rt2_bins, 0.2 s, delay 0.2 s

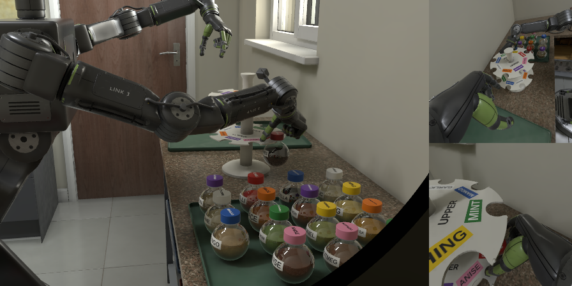R 656 61 134, -22 52 -83, 92 39 0, 64, tips 15 -8 124, 14 98 126, 6 44 73, -10 40 64, -22 40 58. L 513 379 340, -26 -22 -94, -64 77 0, 48, tips 15 -4 124, 15 -89 126, 7 -43 74, -10 -40 66, -22 -39 59. Base. Camera 264 -1141 489, 16 94 -29, 99 -17 0

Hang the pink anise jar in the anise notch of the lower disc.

0 129 103 134 128 128 127 97 128 128 128 128 128 128 128 128 129 128 128 128 128 128 128 128 128 128 128 128 128 129 128 128 128 128 128 128 128 128 128 128 128 128 128 128 128 128 128 128
